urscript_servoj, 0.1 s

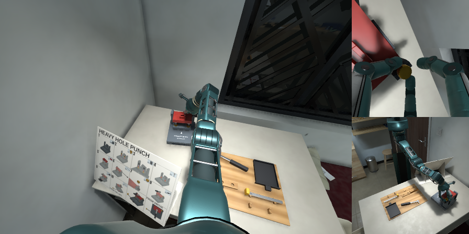R joints -22 61 40 34 -92 51, 685 310 155, 51 23 -83, 74 -61 28, 30, tips 0 -24 152, 18 11 152, -21 12 152. Torso joints 645. Base. Head 34 46. Camera 97 45 742, 58 39 -71, 56 -83 0
servoj([-0.3764, 1.0710, 0.7056, 0.5967, -1.6077, 0.8814])
rq_move(203)
set_thumb([0.000, -0.024, 0.152])
set_index([0.018, 0.011, 0.152])
set_middle([-0.021, 0.012, 0.152])
set_torso([0.645])
set_base([0.000, 0.000, 0.0000])
set_head([0.5960, 0.7944])

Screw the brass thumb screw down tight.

servoj([-0.3584, 1.1368, 0.5645, 0.6190, -1.6244, 0.7442])
rq_move(200)
set_thumb([0.000, -0.025, 0.153])
set_index([0.021, 0.012, 0.153])
set_middle([-0.021, 0.012, 0.153])
set_base([0.000, 0.000, -0.0001])
